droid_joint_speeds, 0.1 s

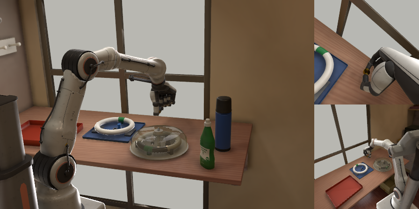R joints 11 20 88 7 47 -45, 731 -63 834, -3 0 -100, 98 18 -3, 9, tips 24 43 154, 25 84 157, 9 64 89, -15 61 80, -31 59 72. Torso joints 278. Base. Camera -749 -806 1433, 85 43 -31, 44 -90 -3

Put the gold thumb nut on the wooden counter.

[0.00, 0.11, 0.21, 0.27, -0.34, -0.12, 1.00, 0.000, 0.000, 0.000, 0.000, 0.000, 0.000, 0.000, 0.000, 0.000, 0.000, 0.000, 0.000, 0.000, 0.000, 0.000, 0.000, 0.000, 0.000, 0.00]
